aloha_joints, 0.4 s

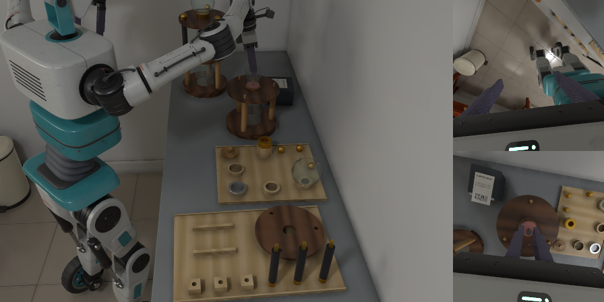R joints 109 25 -110 58 -79 88 -105, 627 -251 244, 13 -12 -98, -70 -71 0, 22. L joints 128 58 -97 116 -46 111 -115, 284 250 345, -26 0 -97, 0 -100 0, 128. Torso joints 397. Base. Camera -473 -1096 984, 58 52 -63, 67 -75 0
[2.242, 1.009, -1.693, 2.020, -0.802, 1.935, -2.010, 1.00, 1.908, 0.430, -1.912, 1.007, -1.381, 1.528, -1.834, 0.17, 0.397, 0.000, 0.000, 0.000]

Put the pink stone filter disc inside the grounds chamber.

[2.242, 1.008, -1.693, 2.020, -0.802, 1.934, -2.009, 1.00, 1.980, 0.403, -1.881, 0.935, -1.357, 1.628, -1.877, 0.18, 0.397, 0.000, 0.000, 0.000]
